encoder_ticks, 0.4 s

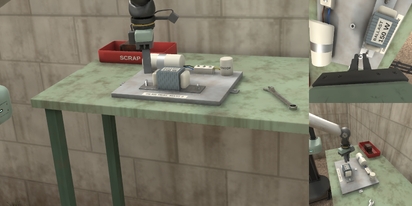R joints -8 56 58 87 -51 66 -125, 468 401 942, 0 0 -100, 37 -93 0, 12. Torso joints 545. Camera 1071 -877 1388, -39 84 -37, 92 39 -8
1954,2686,2708,3036,1471,2795,622,12,545

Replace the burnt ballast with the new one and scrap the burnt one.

2006,2678,2740,3068,1462,2804,476,0,544
